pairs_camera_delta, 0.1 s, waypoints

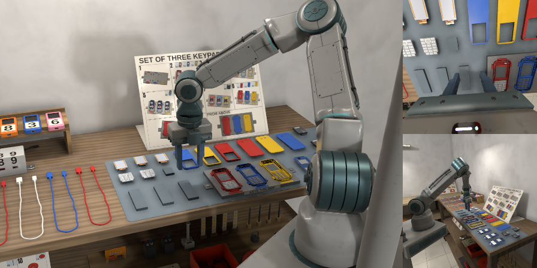R -32 79 1303, -1 89 45, 93 -16 33, 48. Base. Camera 716, 2 -90 -44

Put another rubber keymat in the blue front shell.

position x=-69 y=-5 z=+18 rotation rx=+0.2 ry=-0.2 rz=+0.3 | base forward=+0 left=+0 turn_left=-0.1
